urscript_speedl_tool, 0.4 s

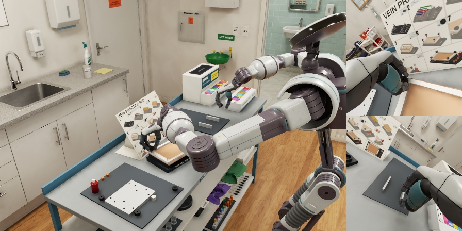R 314 859 1887, 0 100 -1, -83 0 56, 24, tips 21 35 153, 30 80 155, 6 80 154. L -148 928 1495, 0 100 0, 99 0 -10, 17, tips 21 -38 153, 34 -75 154, 9 -77 154. Base. Camera 1023, -1 44 90, 100 3 0

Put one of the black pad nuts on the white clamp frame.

speedl(in_tool([0.000, 0.000, 0.000, 0.00, 0.00, 0.00]), a=5) # right
rq_move(202) # right
set_thumb([0.000, 0.000, 0.000]) # right
set_index([0.000, 0.000, 0.000]) # right
set_middle([0.000, 0.000, 0.000]) # right
speedl(in_tool([-0.003, -0.003, 0.014, 0.02, 0.00, 0.76]), a=5) # left
rq_move(252) # left
set_thumb([0.000, 0.000, 0.000]) # left
set_index([0.000, 0.000, 0.000]) # left
set_middle([0.000, 0.000, 0.000]) # left
set_base([0.000, 0.000, 0.000])
